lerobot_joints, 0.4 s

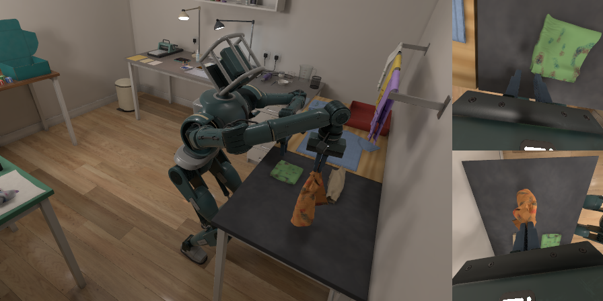R joints 123 29 -100 65 -66 107 116, 524 -206 1059, -1 1 -100, -98 -19 1, 3. L joints 87 52 -83 140 85 -94 87, 313 163 830, 13 0 -99, -1 -100 0, 27. Torso joints 248. Base. Camera 579 -985 1592, -38 73 -57, 86 50 6
{"right_j1.pos": 122.5, "right_j2.pos": 29.4, "right_j3.pos": -100.2, "right_j4.pos": 65.4, "right_j5.pos": -66.1, "right_j6.pos": 107.3, "right_j7.pos": 116.1, "right_grip.pos": 3, "left_j1.pos": 86.5, "left_j2.pos": 52.1, "left_j3.pos": -82.9, "left_j4.pos": 140.2, "left_j5.pos": 84.6, "left_j6.pos": -94.0, "left_j7.pos": 87.0, "left_grip.pos": 24, "t1.pos": 247.7, "forward.pos": 0.0, "left.pos": 0.0, "turn_left.pos": 0.0}

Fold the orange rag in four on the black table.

{"right_j1.pos": 131.6, "right_j2.pos": 27.7, "right_j3.pos": -105.8, "right_j4.pos": 69.1, "right_j5.pos": -57.0, "right_j6.pos": 107.3, "right_j7.pos": 114.6, "right_grip.pos": 5, "left_j1.pos": 86.4, "left_j2.pos": 52.1, "left_j3.pos": -83.0, "left_j4.pos": 140.2, "left_j5.pos": 84.4, "left_j6.pos": -94.0, "left_j7.pos": 87.0, "left_grip.pos": 24, "t1.pos": 248.7, "forward.pos": -0.1, "left.pos": -0.1, "turn_left.pos": 0.0}
